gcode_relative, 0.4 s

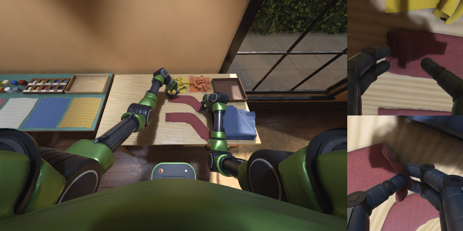R 564 -240 849, 0 0 -100, -91 -42 0, 0, tips 0 -5 140, 12 7 144, -12 7 144. L 705 14 848, 6 0 -100, 0 -100 0, 40, tips 0 29 144, 12 -28 149, -12 -28 149. Base. Head 0 62. Camera 99 -1 1625, 47 0 -88, 0 -100 0

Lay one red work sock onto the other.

T2 G91 G1 X-0.8 Y-2.3 Z-0.7 A0.0 B0.0 C0.0 S61.8
T2 M100 (thumb) 0.0 7.1 1.1
T2 M100 (index) 0.0 -7.5 -1.0
T2 M100 (middle) 0.0 -7.2 -0.9
